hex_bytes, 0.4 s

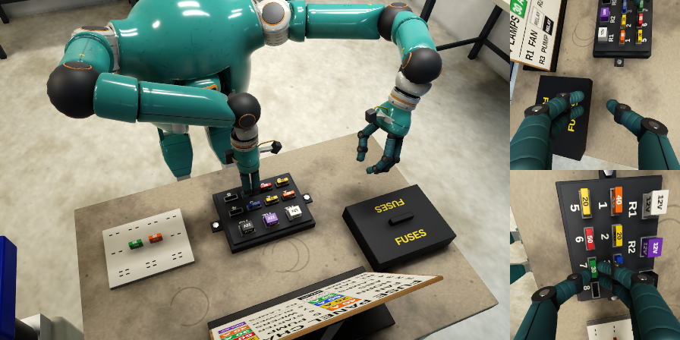R -8 744 523, 4 100 -9, 30 -10 -95, 8, tips 0 -13 145, 12 11 146, -12 13 146. L 274 666 543, -29 90 -33, -39 20 90, 32, tips 0 25 146, 12 -24 147, -12 -24 147. Base. Camera 814, 1 79 61, 100 -1 0

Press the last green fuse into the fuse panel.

4708B475E8057E97E2D9C8007E27FE80081C7FE80080E7FA800800800800800800BEF800800800800800800800800800800800800
